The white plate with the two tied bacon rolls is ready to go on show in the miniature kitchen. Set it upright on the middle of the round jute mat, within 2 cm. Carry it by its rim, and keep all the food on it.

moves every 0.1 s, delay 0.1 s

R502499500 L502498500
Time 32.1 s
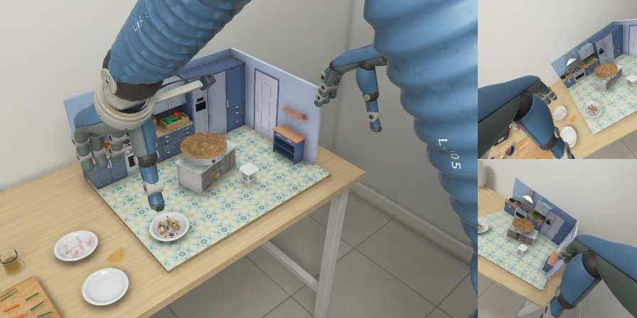C536 R576650511500600500437500578154t526483696i537667699m507668700r478668694e649501434 L449633421500600500563500422154t526517696i537333698m507332700r478331694e524502325

hold
Li501500500m501500500r500517502
Li503500500m502500500r500566490
Li504500500m503500500r502593454
Lm503500500r504578417
Lr504535427
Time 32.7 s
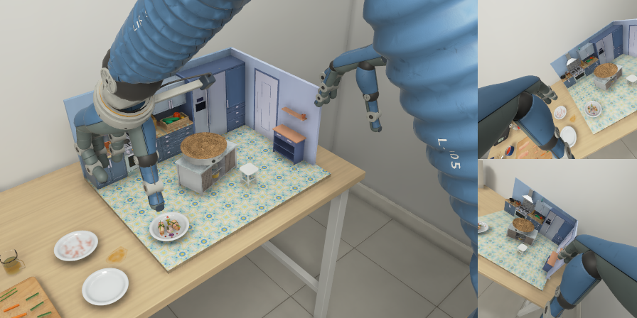C536 R576650512500600500437500578154t526483696i537667699m507668700r478668694e649501434 L449633421500600500563500422154t526517696i541333699m510332700r480429646e524502325

hold
Lr500500489
Lt500499500i501502501m500501500
L502504506t500491502i501513501m500509500
L503514516t500486502i500515501m500512500
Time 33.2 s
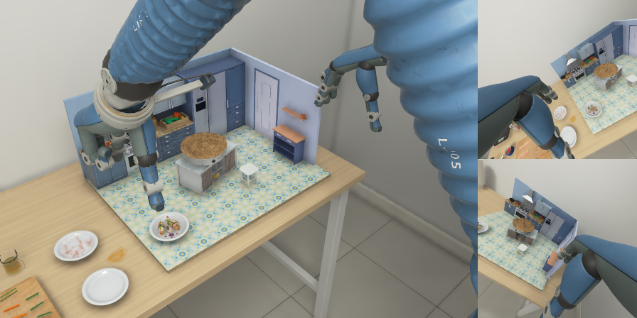C536 R576650511500600500437500578154t526483696i537667699m507668700r478668694e649501434 L449633421500600500563500422154t526516697i542338700m511335700r481436607e524502325

L505527529t500486502i500511500m500512500
R501499500 L506537540t500492500m500505500
L507543545t500496500i500501500m500505500
L507545547
L508547545t500506499i500502500m500503500
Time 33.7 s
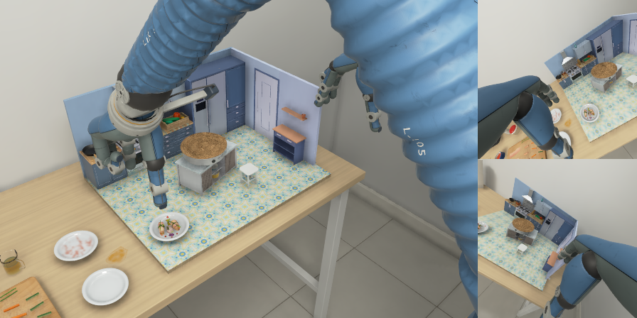C536 R576650512500600500437500578154t526483696i537667699m507668700r478668694e649501434 L451648437501600499563498422127t527501699i542349700m511348699r481436606e521510343

L508548544502500502500t500494501i500506500m500507500r500499496
L507551541t500496500i500501500m500502500r500500499
L507553539t500488500i500503500m500504500r500499497
L506555537t500503499i500496500m500497500r500500503
L506556535
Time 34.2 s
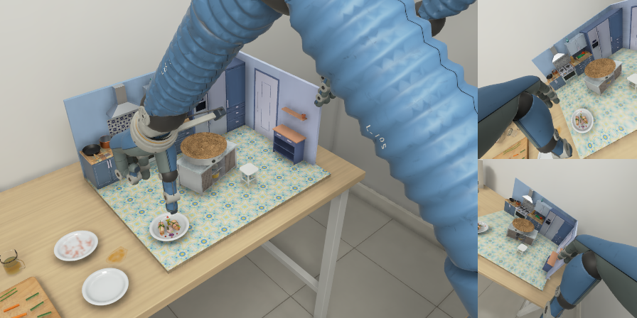C536 R576650511500600500437500578154t526483696i537667699m507668700r478668694e649501433 L453670454501600499563499422117t527495699i542352700m511353700r481435604e518526364

L505557532
L505558529
L505554524m500499500
L504546520
L503532513
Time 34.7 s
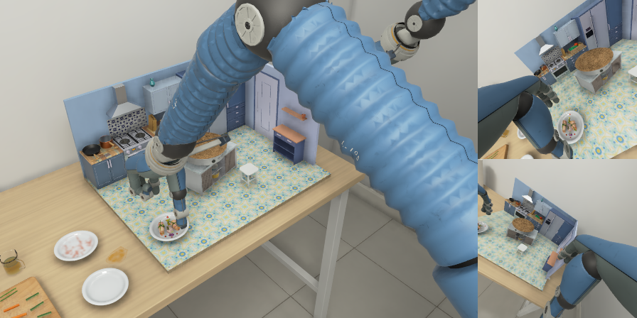C536 R576650512500600500437500578154t526483696i537667699m507668700r478668694e649501433 L455694466501600499563498422126t526501698i542349700m511349700r481435607e516544380

hold
L501505501
hold
L501498499501500501500
hold
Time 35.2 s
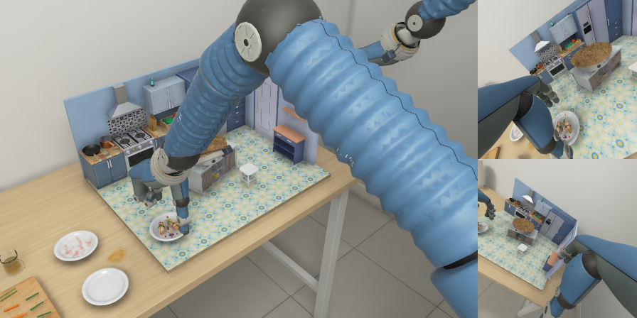C536 R576650511500600500437500578154t526483696i537667699m507668700r478668694e649501433 L455698468500600500563501422126t526501698i542349700m511349699r481435607e516548382

hold
L501510499
L500520499
L500527499
L500526499
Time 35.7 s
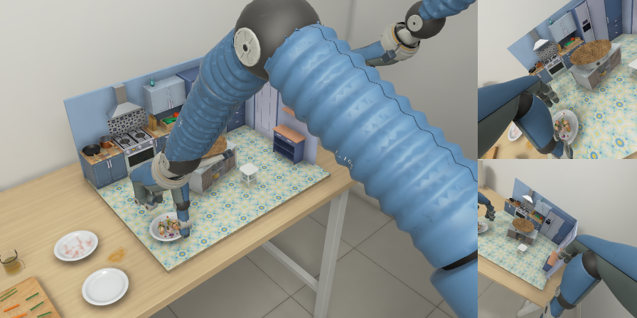C536 R576650512500600500437500578154t526483696i537667699m507668700r478668694e649501433 L455704468500600500563500422126t526501698i542349700m511349699r481435607e515552384

L500519499
L501513499
L501506499
hold
hold
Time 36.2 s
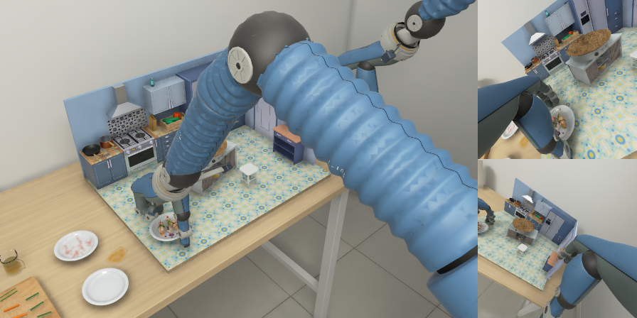C536 R576650511500600500437500578154t526483696i537667699m507668700r478668694e649501433 L455710468500600501563501422126t526501698i542349700m511349699r481435607e514557385

hold
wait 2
L501497499
L502496499
hold
hold
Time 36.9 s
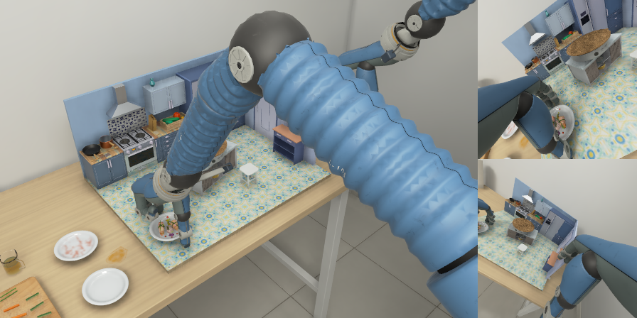C536 R576650512500600500437500578154t526483696i537667699m507668700r478668694e649501433 L455709468499600501563501422126t526501698i542349700m511349699r481435607e514556385

hold
hold
L501497499t500493500i500507500m500508500
L501496499t500489500i500511500m500512500
Lt500490500i500511500m500512500
Lt500490500i500511500m500511500
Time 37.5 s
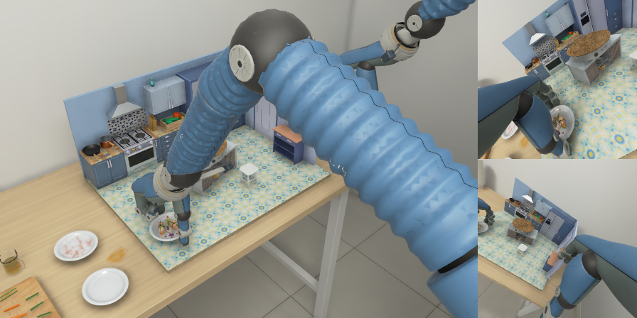C536 R576650512500600500437500578154t526483696i537667699m507668700r478668694e649501433 L455709468499600501563501422106t527492698i542359700m511360700r481435607e514556385

Lt500504500i500504500m500505500
Lt500502500i500499500m501500500
Lt500496500i500499500m500501500r500500498
Lt500490500i500503500m500503499r500500495
Lt500487500i500505500m500505499
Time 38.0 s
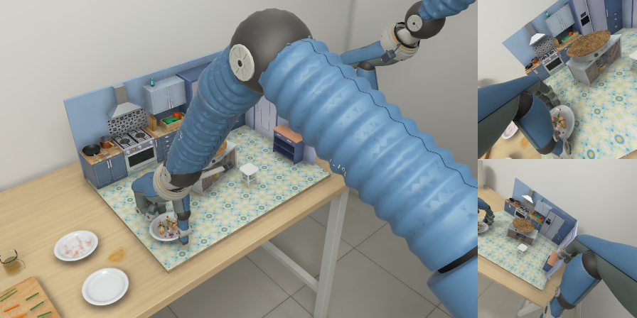C536 R576650512500600500437500578154t526483696i537667699m507668700r478668694e649501433 L455709468499600501563501422102t527491698i542363700m511363700r481435605e514556385

Lt500489500m500506499r500500495
Lt500488500i499506500m500507500r500500495
hold
Lm500508499r500499496
Lr500499496
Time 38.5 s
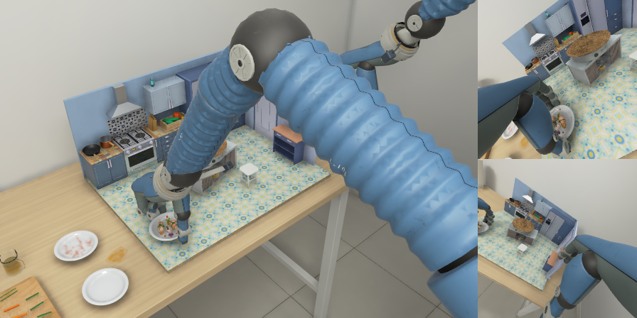C536 R576650512500600500437500578154t526483696i537667699m507668700r478668694e649501433 L455709468499600501563501422100t527490698i541364700m511364700r481435597e514556385

hold
Lr500499496
L501496499
L501494499r500498497
L501490499
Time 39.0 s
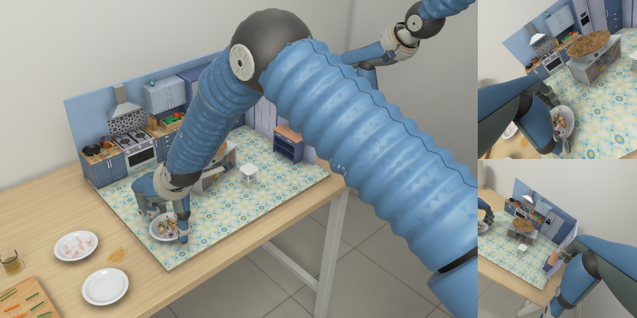C536 R576650512500600500437500578154t526483696i537667699m507668700r478668694e649501433 L455708468499600501563501422100t527490698i541364700m511364699r481433592e515556385

L501484500
L501476501
L503466503
L505457506
L508447510
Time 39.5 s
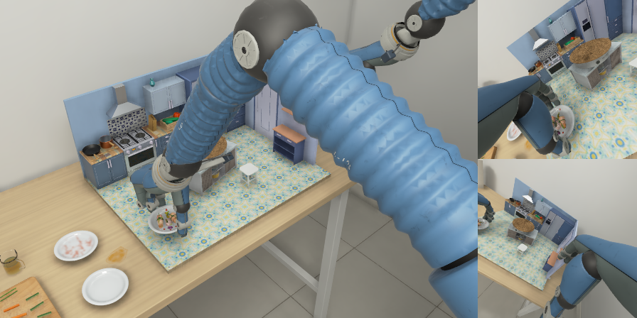C536 R576650511500600500437500578154t526483696i537667699m507668700r478668694e649501433 L455699469499600501563501422100t527490698i541364700m511364699r481432591e517549383

L511441514
L513438517
L515440524
L516446533
L518457544
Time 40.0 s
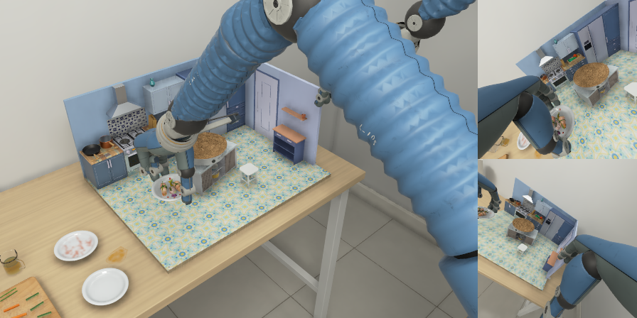C536 R576650511500600500437500578154t526483696i537667699m507668700r478668694e649501433 L460675477499600501563501422100t527490698i541364700m511364699r481432591e527536381

L520470552
L522482558
L522491560
L522495561
L521497561
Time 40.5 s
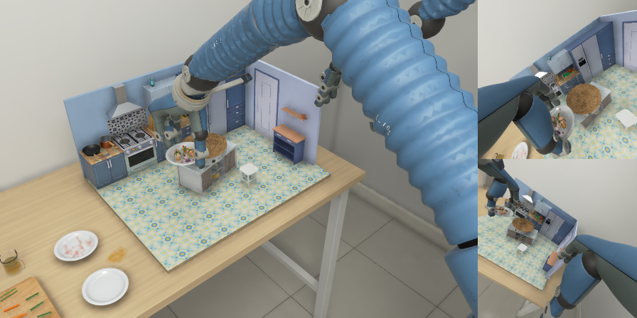C536 R576650512500600500437500578154t526483696i537667699m507668700r478668694e649501433 L468668500501600499563499422100t527490698i541364700m511364699r481432591e537544393

L520499559
L519501556
L517506546
L512511534
L507512520
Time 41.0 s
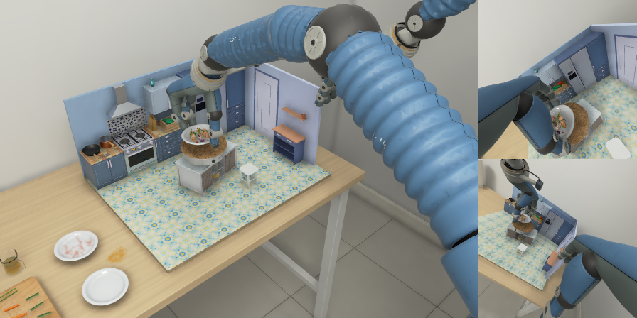C536 R577650512500600500437500578154t526483696i537667699m507668700r478668694e649501433 L476670522500600498563498422100t527490698i541364700m511364699r481432591e542563404

L503508508
hold
hold
hold
L500498498
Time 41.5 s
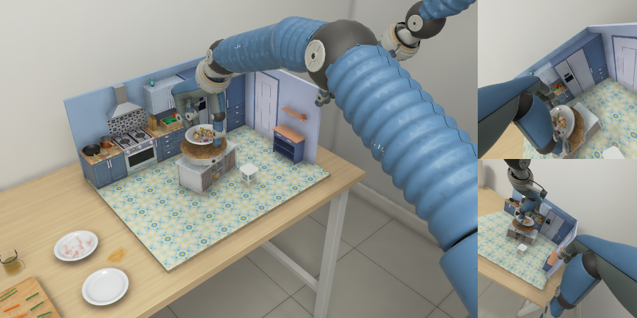C536 R577650512500600500437500578154t526483696i537667699m507668700r478668694e649501433 L477672525499600500563501422100t527490698i541364700m511364699r481432591e543566405

L500499498501500500500
hold
hold
hold
L500502497
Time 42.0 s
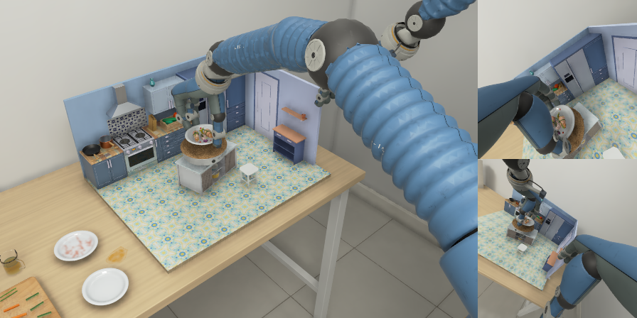C536 R576650512500600500437500578154t526483696i537667699m507668700r478668694e649501433 L477672525499600501563501422100t527490698i541364700m511364699r481432591e543566405

L500507497
L499510497
L499509497
L499506497
L500504496
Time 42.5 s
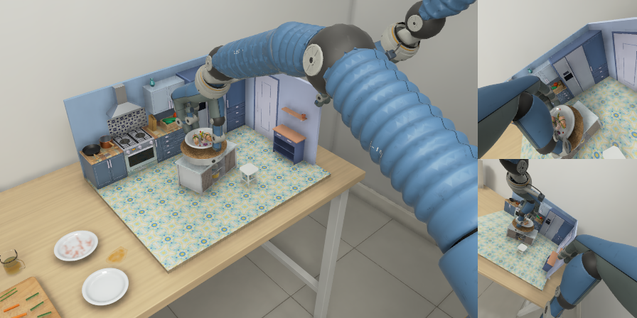C536 R576650512500600500437500578154t526483696i537667699m507668700r478668694e649501433 L476676525499600501563501422100t527490698i541364700m511364699r481432591e542568405

L501502497
L501500497
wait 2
Lt500491500i500504500m500505500r500499499
L501497498t500497500i500501500m500502500r500500499
Lt500501500i500499500m500499500r500501500
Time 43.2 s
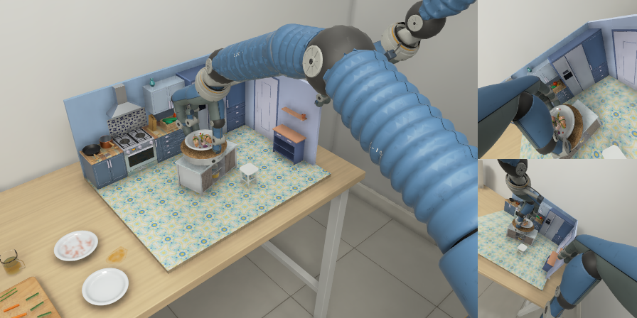C536 R577650512500600500437500578154t526483696i537667699m507668700r478668694e649501433 L476677525499600501563501422101t526491698i542364700m511364700r481431590e542569405

Lt500502500i500498500m500498500r500501501
L500495497t500503500i500496500m500497500
L500493497t500504500i500495500m500496500
L501486496t500511500i500487500m500487500r500502507
L502478495t500512500i500485500m500484500r500502508
L504464491r500501509
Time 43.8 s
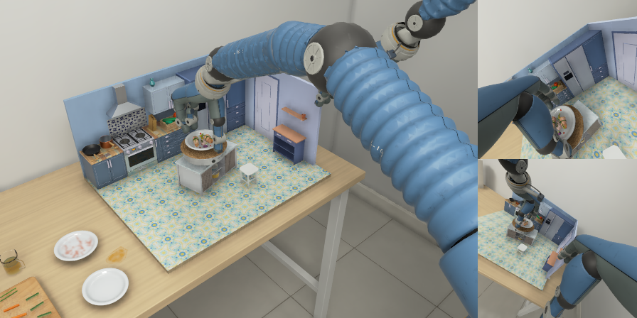C536 R576650512500600500437500578154t526483696i537667699m507668700r478668694e649501433 L477674525499600501563501422127t526502698i542349700m511350700r481434597e543566405

L506452485r500501508
L513449472r500501507
L519454459
L525463448
L527471442r500500501
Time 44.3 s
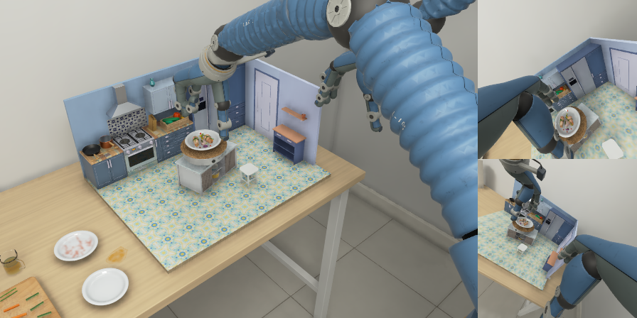C536 R577650512500600500437500578154t526483696i537667699m507668700r478668694e649501433 L482656513498600503563504422135t526506698i542345700m511345700r481435606e550542397

L526477444
L523482450
L516489466
L509494482
L503498493
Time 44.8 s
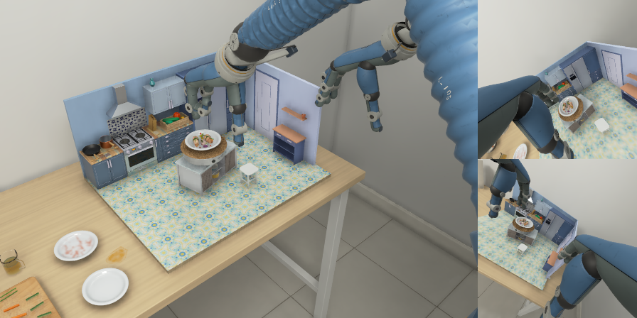C536 R577650512500600500437500578154t526483696i537667699m507668700r478668694e649501434 L490649496498600504563504422135t526506698i542345700m511345700r481435606e558524386

hold
hold
hold
hold
hold
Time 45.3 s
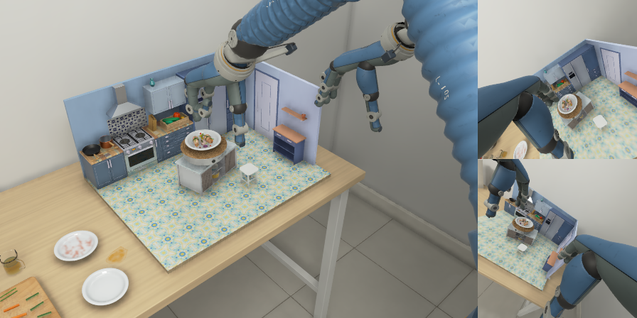C536 R576650512500600500437500578154t526483696i537667699m507668700r478668694e649501433 L490649495499600501563501422135t526506698i542345700m511345700r481435606e557524386

L500498497
hold
hold
hold
hold
hold
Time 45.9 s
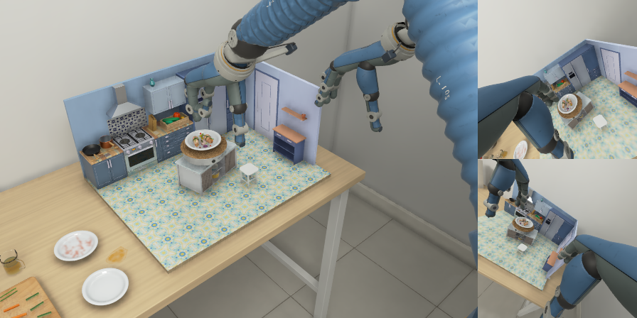C536 R576650512500600500437500578154t526483696i537667699m507668700r478668694e649501433 L490649495499600501563501422135t526506698i542345700m511345700r481435606e557524386

hold
hold
hold
hold
hold
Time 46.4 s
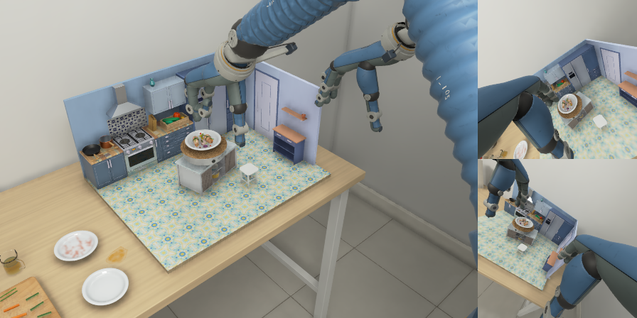C536 R577650512500600500437500578154t526483696i537667699m507668700r478668694e649501433 L490649495499600501563501422135t526506698i542345700m511345700r481435606e557524386

done
